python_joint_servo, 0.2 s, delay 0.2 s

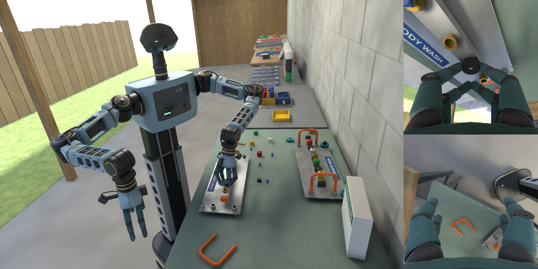R joints 52 74 -51 97 -99 93 44, 459 -417 1030, 0 1 -100, -91 42 0, 112, tips 18 -65 131, 19 65 131, -19 65 131, -19 -65 131. L joints 75 29 -99 101 -102 60 75, 423 0 927, 1 -30 -95, 100 3 0, 23, tips 18 20 131, 19 -20 131, -19 -4 126, -19 6 127. Torso joints 795. Base. Camera 1120 -601 1607, -73 54 -43, 63 76 -12
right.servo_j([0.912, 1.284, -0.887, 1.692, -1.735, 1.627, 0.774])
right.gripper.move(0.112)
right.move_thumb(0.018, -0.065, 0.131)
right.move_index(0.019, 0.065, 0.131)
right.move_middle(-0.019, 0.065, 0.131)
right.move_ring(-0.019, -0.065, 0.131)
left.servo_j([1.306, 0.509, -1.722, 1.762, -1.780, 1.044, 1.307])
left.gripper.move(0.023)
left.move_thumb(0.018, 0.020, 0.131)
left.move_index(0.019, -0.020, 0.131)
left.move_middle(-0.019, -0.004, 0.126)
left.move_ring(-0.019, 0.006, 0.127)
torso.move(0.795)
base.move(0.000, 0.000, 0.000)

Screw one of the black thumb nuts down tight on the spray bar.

right.servo_j([0.912, 1.283, -0.887, 1.690, -1.735, 1.627, 0.773])
right.move_thumb(0.019, -0.064, 0.131)
right.move_index(0.019, 0.064, 0.131)
left.servo_j([1.319, 0.361, -1.705, 1.507, -1.481, 1.290, 0.096])
left.gripper.move(0.008)
left.move_thumb(0.018, -0.006, 0.119)
left.move_index(0.019, 0.016, 0.112)
left.move_middle(-0.019, 0.017, 0.112)
left.move_ring(-0.019, -0.014, 0.114)
